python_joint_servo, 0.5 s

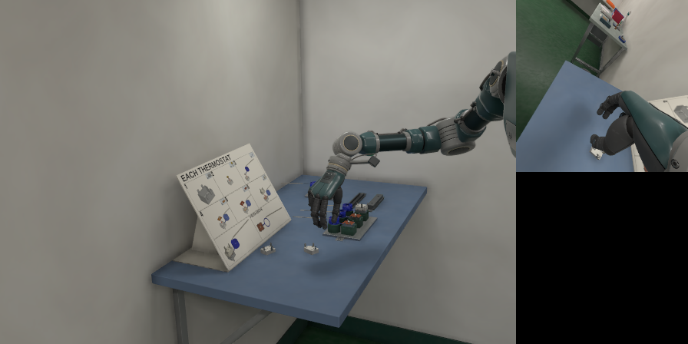R joints 19 55 -26 97 81 -60 -43, 499 -247 120, 3 1 -100, 54 84 2, 39, tips 15 20 124, 24 73 125, 7 74 125, -10 40 66, -21 39 60. Torso joints 784. Base. Camera 405 1097 642, 20 -94 -27, -98 -20 -5
arm.servo_j([0.335, 0.962, -0.460, 1.695, 1.418, -1.056, -0.755])
arm.gripper.move(0.039)
arm.move_thumb(0.015, 0.020, 0.124)
arm.move_index(0.024, 0.073, 0.125)
arm.move_middle(0.007, 0.074, 0.125)
arm.move_ring(-0.010, 0.040, 0.066)
arm.move_little(-0.021, 0.039, 0.060)
torso.move(0.784)
base.move(0.000, 0.000, 0.000)

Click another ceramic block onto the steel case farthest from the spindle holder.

arm.servo_j([0.426, 0.842, -0.476, 1.353, 1.371, -0.998, -0.825])
arm.gripper.move(0.038)
arm.move_index(0.024, 0.073, 0.126)
